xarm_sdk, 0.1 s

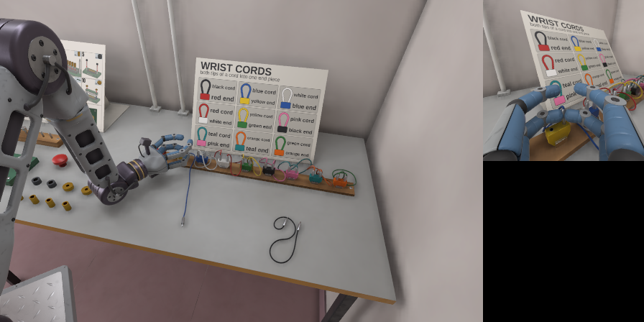R 790 410 73, 95 31 0, 31 -95 0, 19, tips 18 -11 141, 18 24 147, -18 9 130, -18 -9 130. Camera 601 -259 622, 38 63 -67, 87 -49 3
arm.set_servo_cartesian([790.3, 409.8, 72.6, 111.4, -89.8, 86.7])
arm.set_gripper_position(131)
arm.move_thumb(18.3, -11.3, 141.1)
arm.move_index(18.4, 24.2, 146.8)
arm.move_middle(-18.4, 8.8, 130.3)
arm.move_ring(-18.4, -8.5, 130.5)

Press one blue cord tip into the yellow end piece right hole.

arm.set_servo_cartesian([790.5, 409.6, 69.0, 126.8, -89.6, 71.3])
arm.set_gripper_position(130)
arm.move_thumb(18.3, -10.9, 140.8)
arm.move_index(18.4, 24.3, 146.8)
arm.move_middle(-18.4, -19.5, 106.7)
arm.move_ring(-18.4, 20.2, 106.1)
